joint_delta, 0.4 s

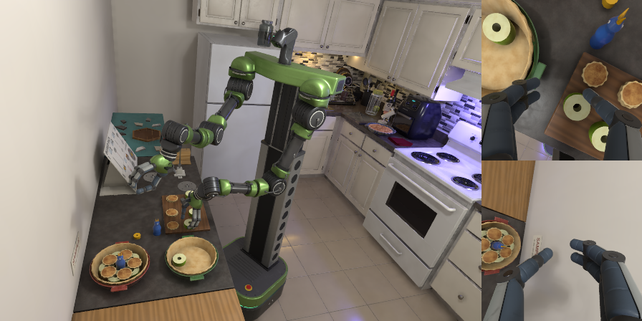R joints -23 62 55 -6 -96 23, 865 49 1281, 88 1 -48, 48 -6 87, 26, tips 0 -22 145, 12 21 147, -12 21 146. L joints -19 13 91 36 -80 93, 583 -4 945, 33 -3 -94, -16 -99 -2, 65, tips 0 42 145, 12 -41 146, -12 -41 146. Torso joints 729. Camera 1327 875 1916, -68 -56 -47, -68 72 13

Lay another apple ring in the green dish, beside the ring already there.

R500500500500500500501t500499500i500501500m500500500 L447513467469505643501t500500500i500500500m500500500
